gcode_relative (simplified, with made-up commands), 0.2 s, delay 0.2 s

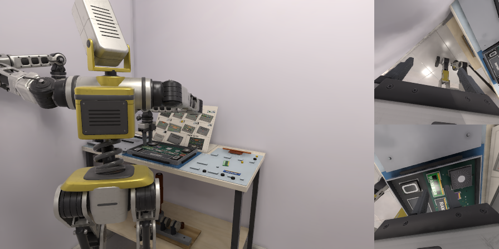R 448 -134 54, 1 0 -100, 77 -64 1, 40. L 371 290 294, 0 0 -100, 0 -100 0, 110. Base. Camera -823 -120 427, 96 -19 -20, -19 -98 3

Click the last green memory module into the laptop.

T1 G91 G1 X-29.6 Y-45.3 Z1.5 A0.2 B0.1 C-8.5 S39.9
